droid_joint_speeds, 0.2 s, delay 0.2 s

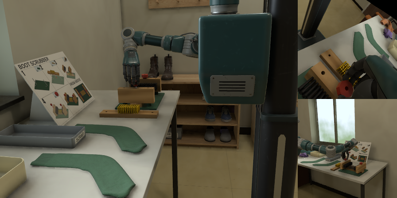R joints 53 72 -40 72 111 -112 -105, 430 -451 894, 1 0 -100, -32 95 0, 28, tips 14 26 124, 21 68 125, 4 68 126, -12 63 122, -28 65 109. Torso joints 603. Base. Camera 72 806 1176, 22 -94 -27, -97 -22 -5

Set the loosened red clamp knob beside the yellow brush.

[-0.50, 0.45, 0.09, 0.88, 0.46, 0.84, 0.75, 0.87, 0.000, 0.000, 0.000, 0.000, 0.000, 0.000, 0.000, 0.000, 0.000, 0.000, 0.000, 0.000, 0.000, 0.000, 0.000, 0.000, 0.000, 0.000, 0.00]
